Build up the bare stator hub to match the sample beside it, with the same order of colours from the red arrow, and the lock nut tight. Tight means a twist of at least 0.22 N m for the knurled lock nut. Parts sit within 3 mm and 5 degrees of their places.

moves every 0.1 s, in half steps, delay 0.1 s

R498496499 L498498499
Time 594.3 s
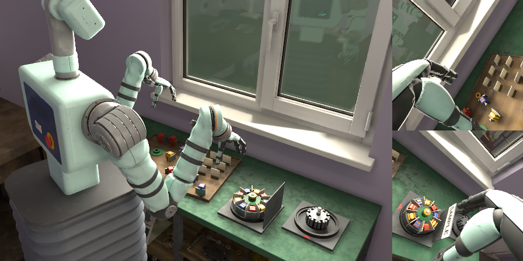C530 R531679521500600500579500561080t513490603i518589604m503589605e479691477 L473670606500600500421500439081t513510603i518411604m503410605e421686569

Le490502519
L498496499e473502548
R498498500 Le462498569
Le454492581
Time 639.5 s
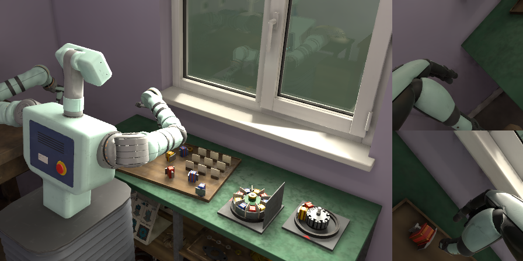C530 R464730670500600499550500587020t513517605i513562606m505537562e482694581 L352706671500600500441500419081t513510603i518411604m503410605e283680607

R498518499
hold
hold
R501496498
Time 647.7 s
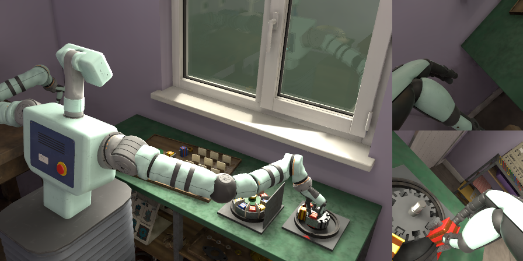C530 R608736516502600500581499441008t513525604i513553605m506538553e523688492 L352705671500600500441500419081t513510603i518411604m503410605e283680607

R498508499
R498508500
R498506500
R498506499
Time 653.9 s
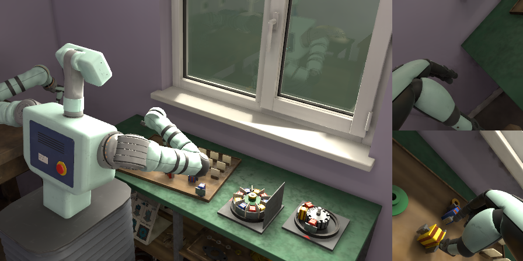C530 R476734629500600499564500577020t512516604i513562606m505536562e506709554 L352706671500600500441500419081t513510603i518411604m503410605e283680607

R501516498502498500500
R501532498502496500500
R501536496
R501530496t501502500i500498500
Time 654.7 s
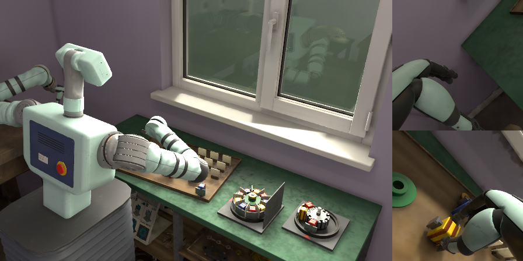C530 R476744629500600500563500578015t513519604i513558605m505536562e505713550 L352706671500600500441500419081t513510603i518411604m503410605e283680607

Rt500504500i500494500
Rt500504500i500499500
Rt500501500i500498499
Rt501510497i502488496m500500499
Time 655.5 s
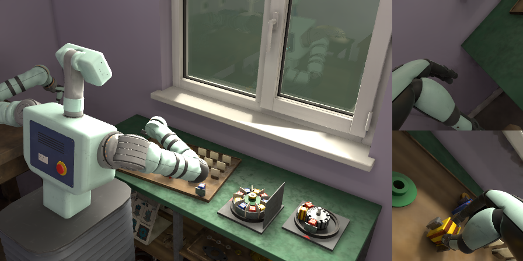C530 R476744629500600500563500578008t513524604i513553605m505537559e505713550 L352706671500600500441500419081t513510603i518411604m503410605e283680607

R501496496t502526490
R503496495m500500497
hold
hold
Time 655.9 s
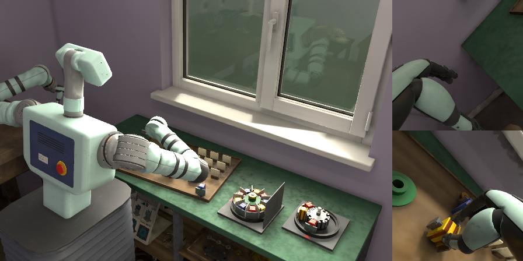C530 R477744629500600500563500578008t513524604i513553605m505537556e505713550 L352706671500600500441500419081t513510603i518411604m503410605e283680607

Rm500500498
hold
R500488498
R500474498m500501498
R500454498500500502500
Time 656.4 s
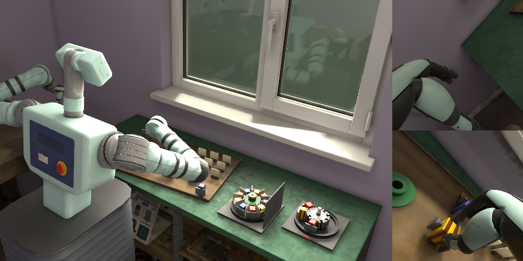C530 R477741629500600500563500578008t513524604i513553605m505537554e505713550 L352706671500600500441500419081t513510603i518411604m503410605e283680607

R500434498
R508424490500502500500
R523426478
R541438465500506500500
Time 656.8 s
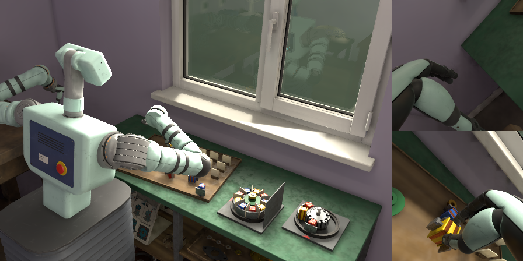C530 R479727627500600501563500577009t512524604i513553605m505538553e508707552 L352706671500600500441500419081t513510603i518411604m503410605e283680607

R560456450500512500500
R575472436500514500500
R583488428498514500500
R585496427498514500500
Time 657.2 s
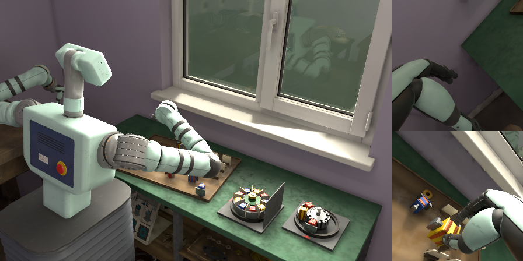C530 R494721614499600501570500571009t512524604i513553605m505538553e518702539 L352706671500600500441500419081t513510603i518411604m503410605e283680607

R587498427498516499500
R589498426500516498500
R587496427500516498500e516490405
R587496427498516500500e508490409
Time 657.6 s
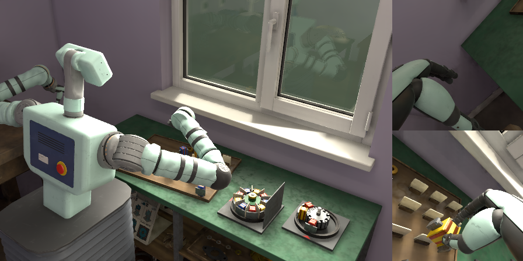C530 R513721599500600501578500563009t512524604i513553605m505538553e523700518 L352706671500600500441500419081t513510603i518411604m503410605e283680607

R585498427498514500500
R585498427500514498500
R585498427500516498500
R585498427500516498500e490480426
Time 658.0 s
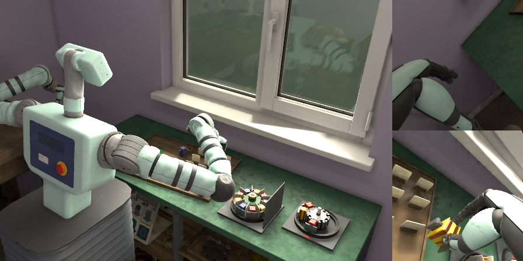C530 R532721583499600501584500554009t512524604i513553605m505538553e523695498 L352705671500600500441500419081t513510603i518411604m503410605e283680607

R585496427500516500500e487482431
R585494427500516500500e486478437
R583490428500514498500e485480448
R582476430498514499500e487478458
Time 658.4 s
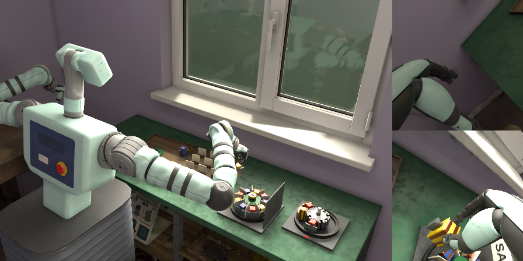C530 R551720568499600501590500544009t512524604i513553605m505538553e520691484 L352705671500600500441500419081t513510603i518411604m503410605e283680607

R578458433498514499500e492472469
R573448437500514498500
R573444438500514498500
R575452436500514498500
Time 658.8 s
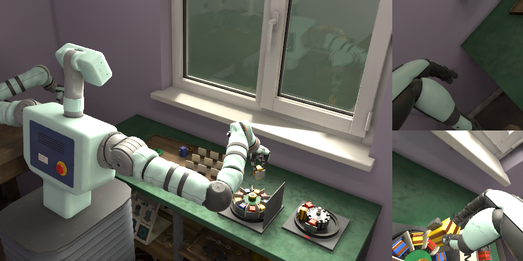C530 R568710554500600501594500535009t512524604i513553605m505538553e518684478 L352705671500600500441500419081t513510603i518411604m503410605e283679607

R578470431500514500500
R583484428498516500500e500506502
R585494429498516499500e502512508
R582508432500514498500
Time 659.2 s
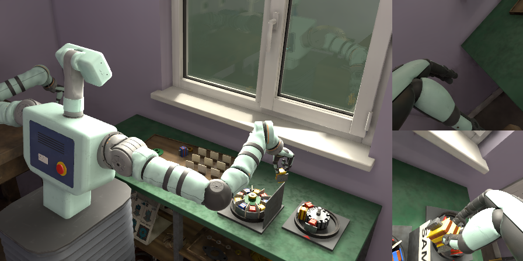C530 R586707538499600501597501524009t512524604i513553605m505538553e518684477 L352705671500600500441500419081t513510603i518411604m503410605e283680607

R578524433500514498500
R574538434500514498500
R573548437500514498500
R570548441498514499500
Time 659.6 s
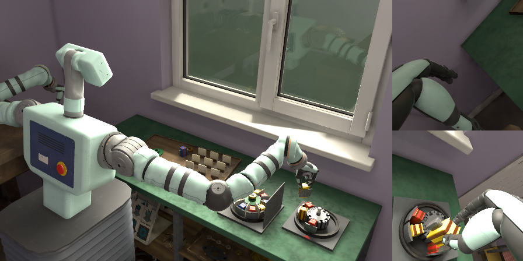C530 R604714524499600501599501514009t512524604i513553605m505538553e520687481 L352705671500600500441500419081t513510603i518411604m503410605e283680607

R563544447497512497500
R551540456499510496500t504526489
R539538468500508498500
R526538479
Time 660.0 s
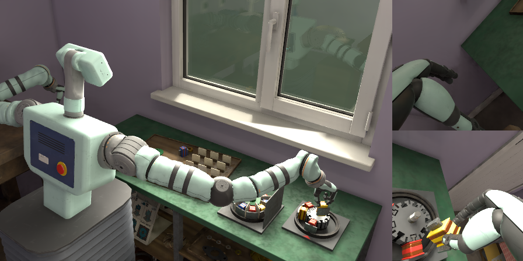C530 R616724514499600501600501507008t513524604i513553605m505538553e523688490 L352705671500600500441500419081t513510603i518411604m503410605e283680607

R510540491498502499500
R500532500
R497512503
R497500503500500498500
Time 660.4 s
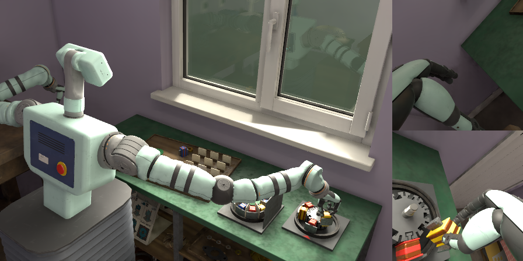C530 R617731512499600500600501506008t513524604i513553605m505538553e523691492 L352705671500600500441500419081t513510603i518411604m503410605e283680607

hold
hold
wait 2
R496496501
hold
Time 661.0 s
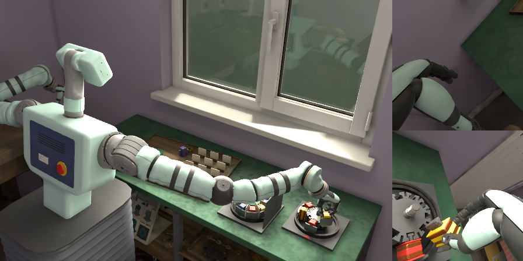C530 R617731513500600500600500506008t513524604i513553605m505538553e523691492 L352705671500600500441500419081t513510603i518411604m503410605e283680607

hold
hold
R498496500502500500500
R496498501503498497500
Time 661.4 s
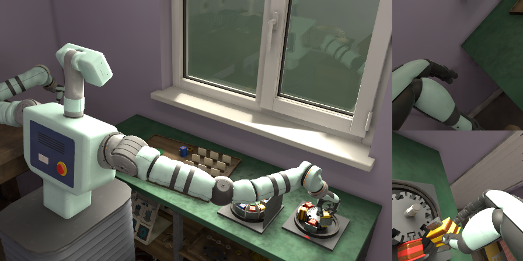C530 R617732513500600501600500506008t513524604i513553605m505538553e523691492 L352705671500600500441500419081t513510603i518411604m503410605e283680607

R496502501503496497500
R498506500
R498508499
R498506500
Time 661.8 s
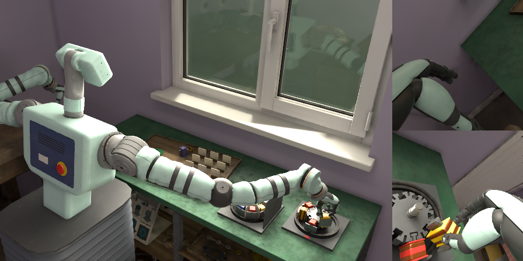C530 R617734513501600502600499507008t513524604i513553605m505538553e522692491 L352705671500600500441500419081t513510603i518411604m503410605e283680607

R498504500
R498506499
R498506499
R498506499
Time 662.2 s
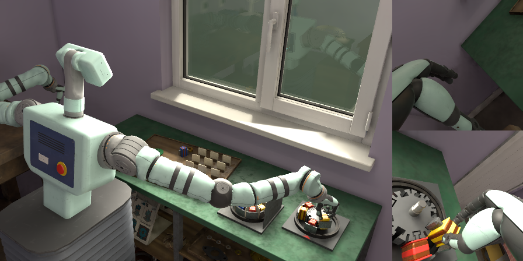C530 R617736513501600502600499507008t513524604i513553605m505538553e522693492 L352705671500600500441500419081t513510603i518411604m503410605e283680607

R498506499
R496506499
R496506501
R498506499
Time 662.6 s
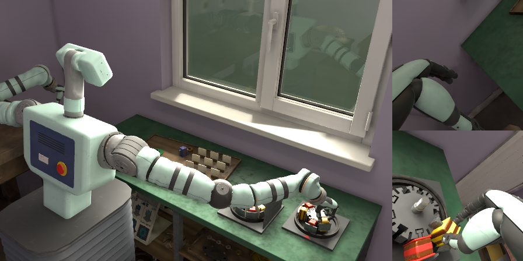C530 R617738514501600502600499507008t513524604i513553605m505538553e522694492 L352705671500600500441500419081t513510603i518411604m503410605e283680607

R498506499
R498506499
R498506499
R498506499
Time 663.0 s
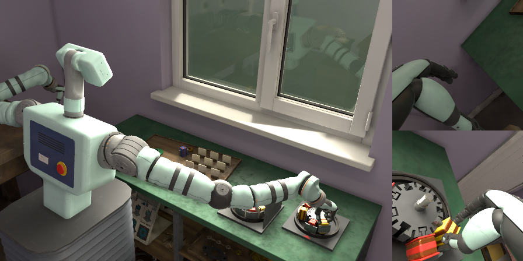C530 R617741513501600502600499507008t513524604i513553605m505538553e522695493 L352705671500600500441500419081t513510603i518411604m503410605e283680607

R498506500
R498506500
R498504500
hold
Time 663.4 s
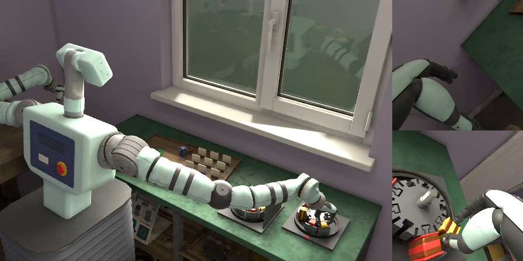C530 R617743513501600502600499507008t513524604i513553605m505538553e522696494 L352705671500600500441500419081t513510603i518411604m503410605e283680607

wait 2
R498500499t501513496i502486495
Rt501500500i500499500
Rt500499500i500501500
Rt500499500i500501500
Rt500498500i500502500
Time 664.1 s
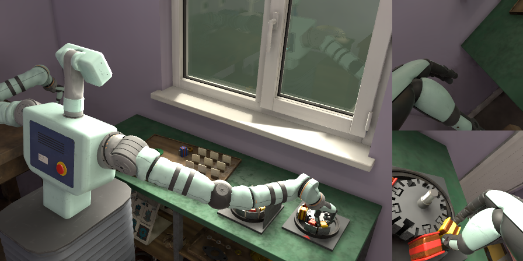C530 R617743514501600502600499507011t513522604i512555606m505538553e522696494 L352705671500600500441500419081t513510603i518411604m503410605e283680607

R498494499t500498500
R498476499t500498500i500502500
R498458499t500499500
R498446499m500499504
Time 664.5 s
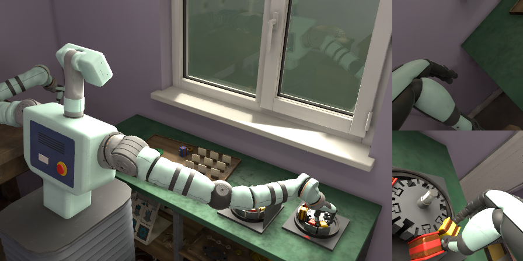C530 R617740514501600502600499507014t513520604i512557606m505538553e522695492 L352705671500600500441500419081t513510603i518411604m503410605e283680607

R498440499t500501500m500500505
R498440500m500500506
R500442500m500500505
R500462498m500500504
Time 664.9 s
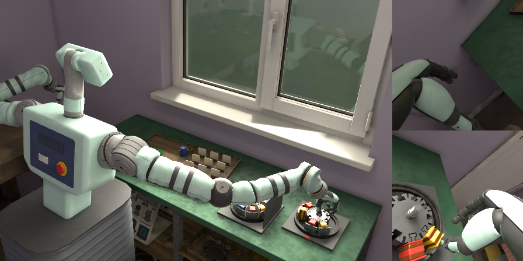C530 R617728514501600502600499507014t513521604i513558606m505537558e523690491 L352705671500600500441500419081t513510603i518411604m503410605e283680607

R498484499m500499503
Rm500500502
hold
hold
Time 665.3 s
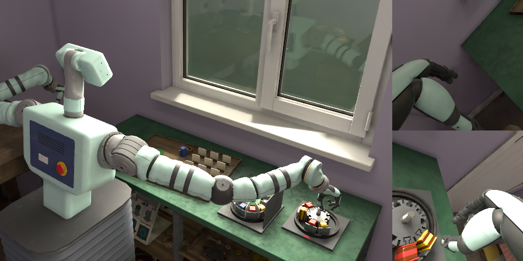C530 R617725513501600502600499507013t513521604i513558606m505537562e523689490 L352705671500600500441500419081t513510603i518411604m503410605e283680607

hold
B500497500
B499486500
B499471500
B499458500
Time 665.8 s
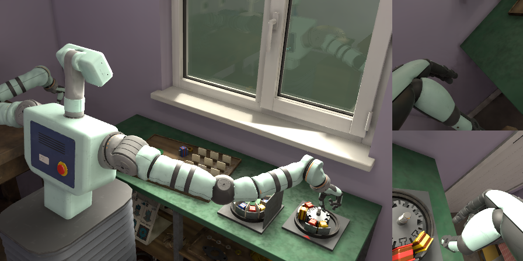C530 R620724511502600501600498507013t513521604i513558606m505537562e528689487 L355706668501600499441500419081t513510603i518411604m503410605e288680603

B498449500
B497443500
B498443500
B498448500
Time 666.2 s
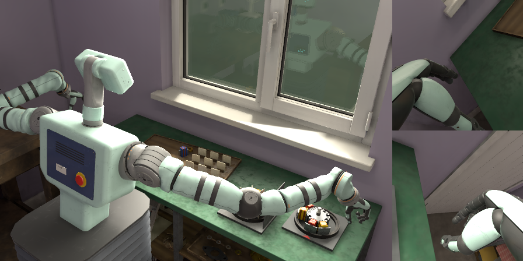C530 R641726494501600502600499507013t513521604i513558606m505537562e546689472 L376705652499600500441500419081t513510603i518411604m503410605e306680589

B498458500
B499470500
B500485500
hold
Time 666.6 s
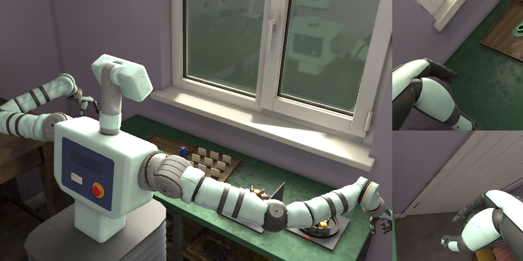C530 R652726486501600502600499507013t513521604i513558606m505537562e557689463 L387705643499600500441500419081t513510603i518411604m503410605e317680580

hold
hold
hold
hold
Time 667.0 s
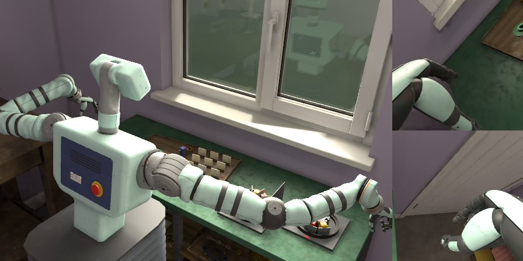C530 R651725487501600502600499507013t513521604i513558606m505537562e557689464 L386706645500600500441500419081t513510603i518411604m503410605e317680581

hold
hold
hold
R496476499
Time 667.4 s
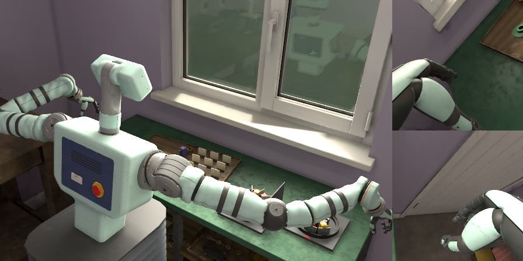C530 R651725487501600502600499507013t513521604i513558606m505537562e557689464 L386705644500600500441500419081t513510603i518411604m503410605e317680581

R498454499t500497501i500502500
R500426498t500495501i500504500
R498412499t500496500
R498438499
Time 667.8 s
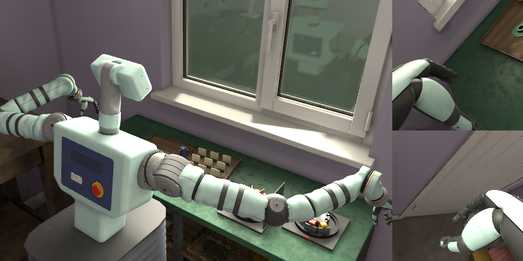C530 R651712487501600502600499507019t513518605i513561606m505537562e558683464 L386705644500600500441500419081t513510603i518411604m503410605e317680581

hold
R498494499
hold
hold
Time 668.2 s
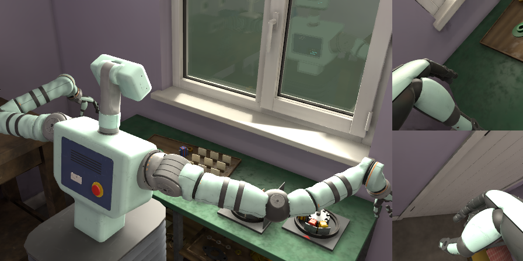C530 R651709487501600502600499507020t513517604i513562606m505537562e558682464 L386705644500600500441500419081t513510603i518411604m503410605e317680581

hold
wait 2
R500496498
hold
hold
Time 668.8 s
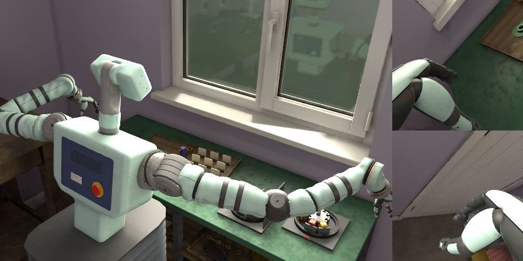C530 R651709486501600502600499507020t513517604i513562606m505537562e559682464 L386705644500600500441500419081t513510603i518411604m503410605e317680581

hold
R497496503
R495492520500494498500
R492486551499482496500e505498511
R485478590501470496500e507492521
